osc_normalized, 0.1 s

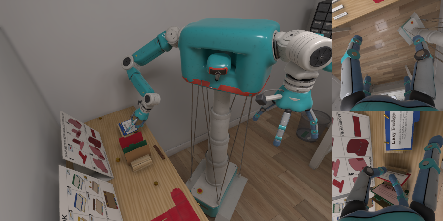R 378 -380 142, 38 -49 -79, -10 82 -56, 12, tips 0 -13 123, 95 0 110, 0 12 123, -96 0 109. L 410 336 472, 0 0 -100, 0 -100 0, 126, tips 0 73 123, 73 0 123, 0 -73 123, -73 0 123. Base. Camera 901 337 851, -61 -53 -59, -59 80 -11

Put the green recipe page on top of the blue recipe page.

[0.098, 0.086, 0.022, 0.121, 0.039, -0.119, 0.81, 0.000, 0.000, 0.000, 0.000, 0.000, 0.000, 0.000, 0.000, 0.000, 0.000, 0.000, 0.000, 0.000, 0.000, 0.000, 0.000, 0.000, 0.000, -1.00, 0.000, 0.000, 0.000, 0.000, 0.000, 0.000, 0.000, 0.000, 0.000, 0.000, 0.000, 0.000, 0.000, 0.000, 0.000]
